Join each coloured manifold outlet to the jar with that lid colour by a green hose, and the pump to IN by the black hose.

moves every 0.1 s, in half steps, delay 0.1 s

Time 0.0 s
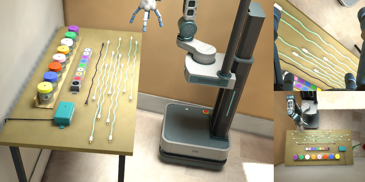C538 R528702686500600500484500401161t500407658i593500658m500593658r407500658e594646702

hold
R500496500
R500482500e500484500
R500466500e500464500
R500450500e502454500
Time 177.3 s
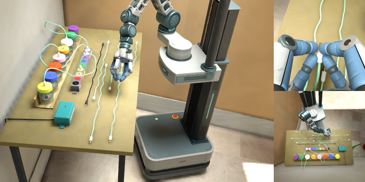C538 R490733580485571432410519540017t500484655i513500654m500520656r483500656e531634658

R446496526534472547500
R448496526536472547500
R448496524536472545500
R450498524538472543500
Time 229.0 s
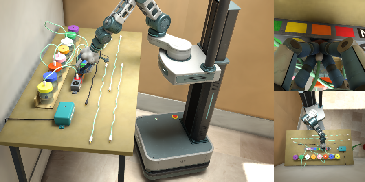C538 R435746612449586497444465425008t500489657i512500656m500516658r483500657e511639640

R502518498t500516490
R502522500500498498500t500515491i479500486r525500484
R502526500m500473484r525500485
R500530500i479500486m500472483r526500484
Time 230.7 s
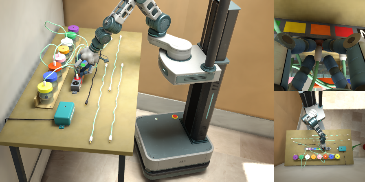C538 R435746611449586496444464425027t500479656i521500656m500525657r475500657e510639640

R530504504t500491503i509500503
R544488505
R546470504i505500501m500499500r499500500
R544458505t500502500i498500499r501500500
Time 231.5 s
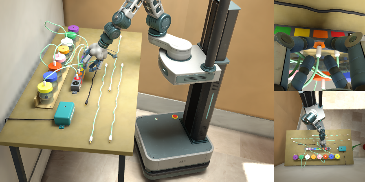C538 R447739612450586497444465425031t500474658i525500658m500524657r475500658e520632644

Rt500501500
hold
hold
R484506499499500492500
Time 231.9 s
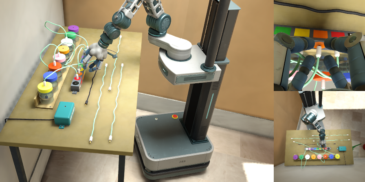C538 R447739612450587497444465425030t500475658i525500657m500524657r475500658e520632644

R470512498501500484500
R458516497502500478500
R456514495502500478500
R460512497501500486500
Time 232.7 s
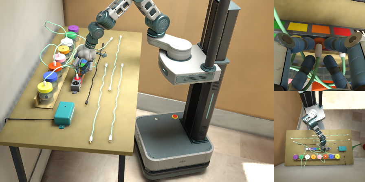C538 R435744611465593498439475425030t500475658i525500657m500524657r476500658e507638641

hold
R500504500500502500500t500508500i493500500m500493500r507500500
R500506500t500512500i488500500m500488500r512500500
R498508500t500504500i495500500m500496500r504500500e500510504
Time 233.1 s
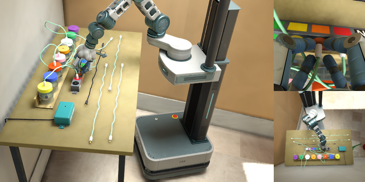C538 R435744611464593498439475425022t500480658i522500658m500521657r479500658e507638641

R500508500t500509496i487500494m500487494r514500494e500510504
R502512498t500518489i473500483m500472483r530500482e498506498
R500512496t500526483i463500472m500460471r542500470
R500514496t500524484i466500473m500459468r543500467
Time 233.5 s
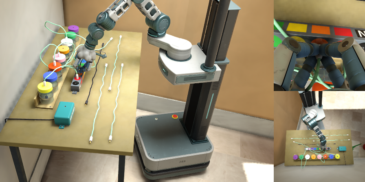C538 R435745611464593498439474425006t500490654i509500653m500515656r484500657e507640641

R500518498
R502524498t500522485i468500474
R502528498
R500528498
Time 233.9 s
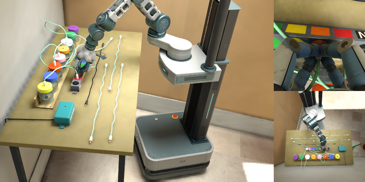C538 R435746611463593498439474425005t500490654i508500653m500514656r484500657e507640641

R502530500
hold
hold
R502516500
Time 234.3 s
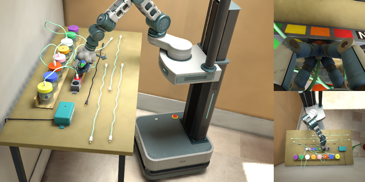C538 R435746611463593498439473425005t500490654i508500653m500514656r484500657e506640640

R502502498
R502496498
R502492498
R502494498
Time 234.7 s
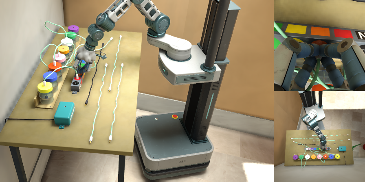C538 R435746611464593498438475425005t500491654i508500653m500515656r484500657e507640640

R500498498
R502500498
hold
hold
R498500498i469500474m500461469r542500467
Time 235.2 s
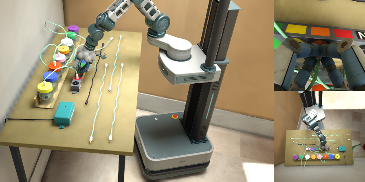C538 R435746611464593498439475425005t500491654i508500653m500515656r484500658e507640640

R498496500t500514490i478500483m500470479r532500477
R506480500t500498499i499500497m500491494r511500493
R516458501500498502500t500486503i514500503m500508500r494500499
R526418502504494506500t500485504i517500504m500510501r492500500
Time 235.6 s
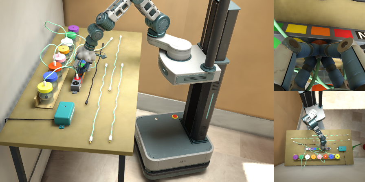C538 R435745611465594498439475425007t500490654i509500653m500515657r483500658e507640641

R539394509513488507500t500488503m500512502r490500500
R552392522521482510500t500496501i507500502m500506501r493500500
R567406539527476512500r497500500
R578442568535472511500r500500501
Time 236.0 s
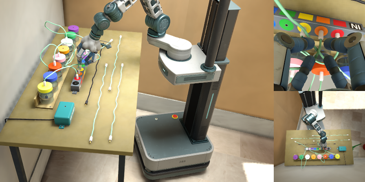C538 R442726613459591502447478418031t500475657i524500657m500525657r475500657e520630646

R578480596541470507500r502500500
R563510615546468500500r502500500
R546524625550468496500
R530530628551468488500
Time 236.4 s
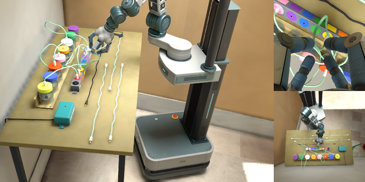C538 R457719630452587515467499406031t500475657i525500657m500525657r475500657e535625656

R522530629553468480500
R518528625554470472500
R516526621551472466500
R513524615549474460500
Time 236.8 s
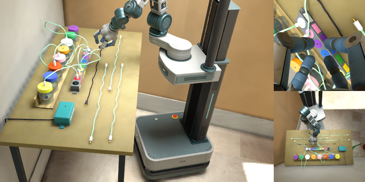C538 R463725657457583536492536407031t500475657i525500657m500525657r476500657e535625659

R511522615547478456500
R511520615542482453500e445526490
R511520613540484451500e437534493
R511524617538484447500
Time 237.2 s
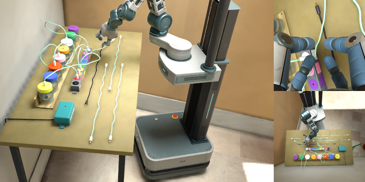C538 R466730682475579556522561424031t500475657i525500657m500525657r476500657e526628657

R509528618536486445500
R509538618532490447500
R511546611526494452500
R509548586519496464500
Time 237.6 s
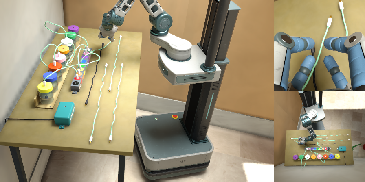C538 R469735707498568573553563443031t500475658i525500657m500525657r476500657e509637657

R502544554512496479500
R502528526505498492500
hold
R500500500
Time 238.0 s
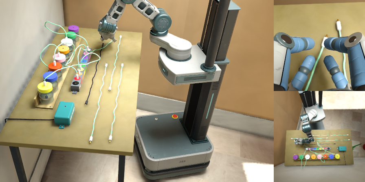C538 R471744720509560579566556450031t500475657i525500657m500525657r476500657e497648659

hold
hold
hold
R506512520500516500500
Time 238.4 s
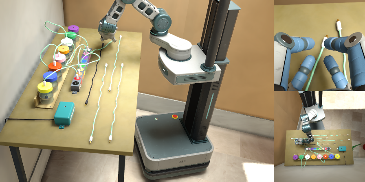C538 R471744720509560579566556450031t500475657i525500657m500525657r476500657e497648659

R511524541498532500500
R514538555500542500500
R514542555502542500500
R511540537502528500500
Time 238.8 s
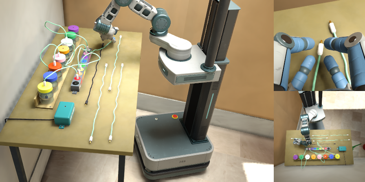C538 R474749728527560575553556436031t500475657i525500657m500525657r476500657e491654665

R508534521
R505524508
R502518502
Rm500500501
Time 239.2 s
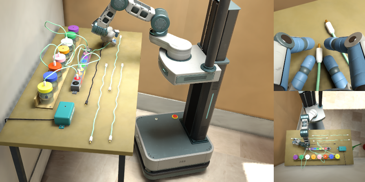C538 R475755732533560573547557432030t500475657i525500657m500524656r476500657e486662669

Rr498500501
Rm500504502r496500502
Rm500505502
Rr495500502
R500508502t500511500i489500500m500493502r507500502
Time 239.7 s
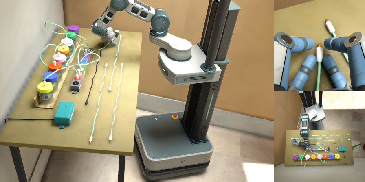C538 R475756732533560573547557432027t500475657i525500657m500521656r479500656e486662669

R500510502500500498500t500503499i496500499m500499500r501500500
R502510502t500503497i494500496m500496497r504500497
Rt500500497i496500496m500496496r504500496
R502506502
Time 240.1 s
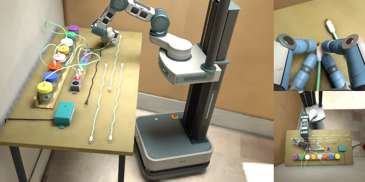C538 R475756732533560573547557432019t500481656i518500655m500518655r482500655e486663669

R502500502
R502490500
R502474500
R498454496500500500500
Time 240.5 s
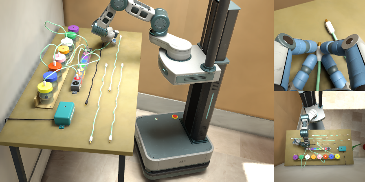C538 R476755733533560573547556432018t500481654i515500654m500518655r481500655e486662669

R491436491e526464496
R491442489e522470494
R496468494
hold
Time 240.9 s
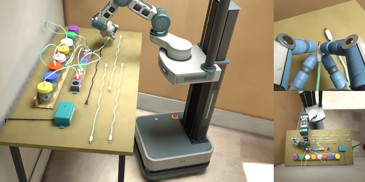C538 R475744731533560573547556432018t500481654i515500653m500518655r481500655e490656668

R498500500
hold
hold
hold
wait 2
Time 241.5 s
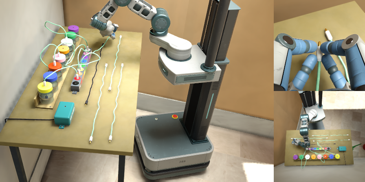C538 R474744731533560573547556432018t500481654i515500653m500518655r481500655e490655668

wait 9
R498480496
R493456491498500504500
R482430477495502518500
R473412464491502533500
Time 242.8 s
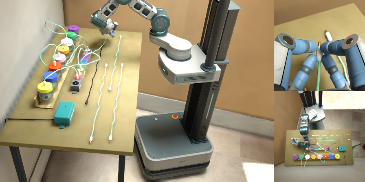C538 R473738730532561572546557432018t500481654i515500653m500518655r481500655e492652668

R466402453486504547500
R459404443482504556500
R457412441478506558500t500501500r504500499
R457422439476508556500
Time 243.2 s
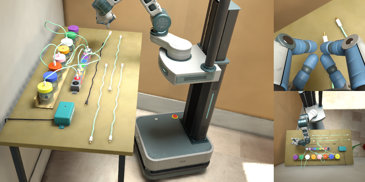C538 R465719719509575565523562425015t500481654i515500653m500515653r485500654e510635667

R455428437474512556500t500498503i503500504m500504504r496500504
R453434436472512556500t500504503m500503504r497500504
R451438434470514555500t500500502i501500503r499500503
R450442432468514553500t500504500i497500501m500498501r503500501
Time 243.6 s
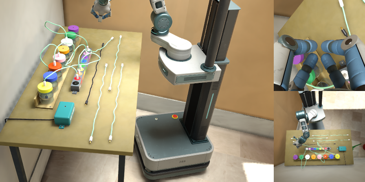C538 R454704705480584551493551414016t500483657i518500657m500518657r483500657e528626669

R446448426464516551500t500503500i496500500m500496500
R442452422462518549500t500503499i497500498m500497498r503500498e535496513
R435458417459520545500t500506497i493500496m500492496r508500496e517500509
R431468411457520542500t500501500i499500500m500499500r502500500
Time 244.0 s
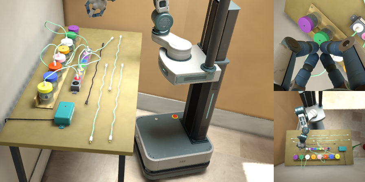C538 R442693690455583534468521408009t500486657i514500656m500514656r486500656e539624671

R424488406457520538500t500502499i496500499m500496499r505500498
R420510404456520532500t500501500i498500500m500499500r502500499
R421536410458518525500t500504498i494500497m500494497r506500497
R425562420461518519500t500501500i499500500m500499500r502500500
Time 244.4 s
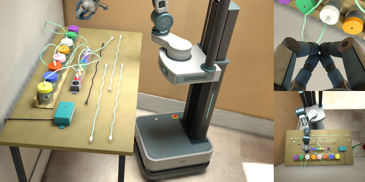C538 R426692670439577518454484413006t500488656i512500656m500512656r488500656e536625669

R432584431465518515500
R439598443467516511500t500498501i503500501m500503501r497500501
R452602456472512506500i501500501m500501501r498500501
R466600471478510504500i501500501
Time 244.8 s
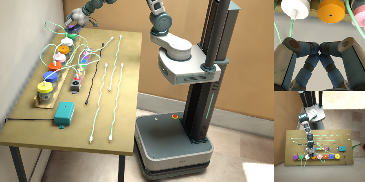C538 R413708656434574507446459426008t500487657i513500657m500514657r487500657e522629664

R478582482488506503500
R489560491494502500500
R496532500
R500512502500500500500
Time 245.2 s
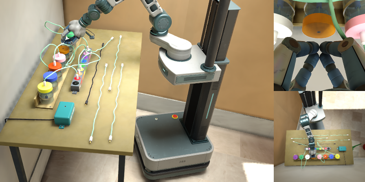C538 R409723653433574504444453432009t500486657i514500657m500514657r486500658e512634661

hold
hold
hold
hold
hold
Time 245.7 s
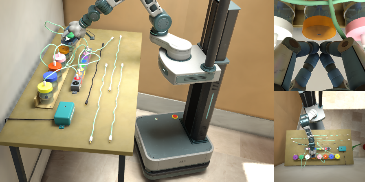C538 R409724653433574504444453432009t500486657i514500657m500514657r486500658e511635661

hold
R516478503504498500500t500489500i511500500m500511500r489500500
R539454507510496499500e549478512
R570434517520490496500
R594434525529484492500
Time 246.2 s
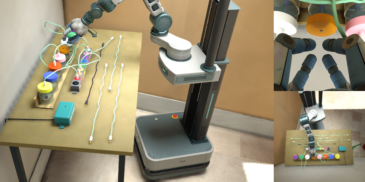C538 R414718654433574506446456428027t500477657i522500657m500522657r478500658e515633662

R611452533541480487500
R618474541547478482500
R614496551550476474500
R605510560551474466500
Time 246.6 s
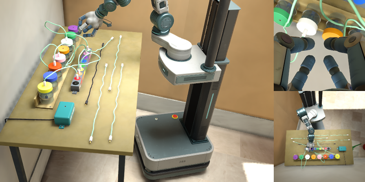C538 R437709661439577518455484412030t500475657i525500657m500525657r475500658e534625666

R590522567551476460500
R574530572549476458500
R558536576547478454500
R546538579542480451500
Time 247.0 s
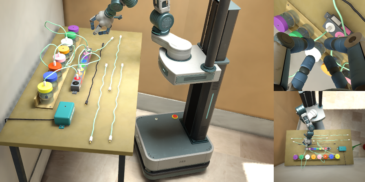C538 R455714675456582536473526407030t500475657i525500657m500525657r475500658e541624668

R534538580540482447500
R526540580538482445500
R519540583534484443500
R515542585531486441500
